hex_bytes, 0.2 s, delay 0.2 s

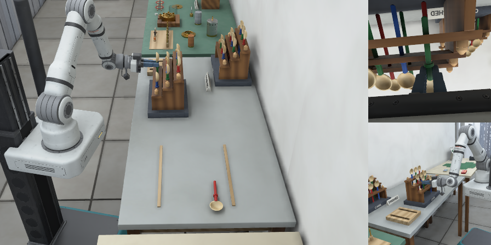R -133 947 1727, 99 9 4, -5 0 100, 11. Base. Camera 1969, 0 60 80, 100 0 0

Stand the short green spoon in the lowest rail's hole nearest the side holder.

8587FD807800800800FFF800800800
